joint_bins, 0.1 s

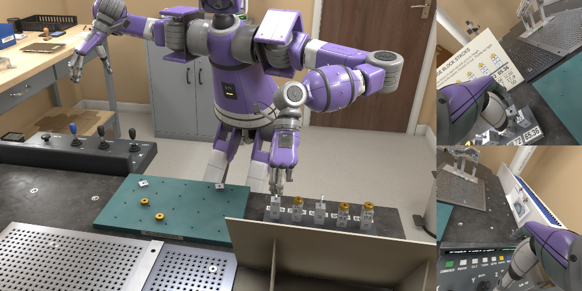R joints 116 97 -61 143 81 -91 61, 350 -332 272, 0 0 -100, 95 -30 0, 96, tips 15 -12 123, 21 106 124, 4 106 125, -13 107 122. L joints 80 86 -62 129 50 -71 69, 440 351 122, 0 1 -100, -94 -33 0, 19, tips 15 -29 124, 23 -64 125, 6 -64 125, -11 -43 56. Torso joints 440. Camera 1225 640 695, -76 -44 -48, -50 87 -1

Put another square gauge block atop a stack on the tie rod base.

128 128 128 128 128 128 128 255 128 128 128 128 128 128 128 128 128 128 128 128 127 128 127 128 126 129 129 12 128 128 128 128 128 128 128 128 128 128 128 128 128
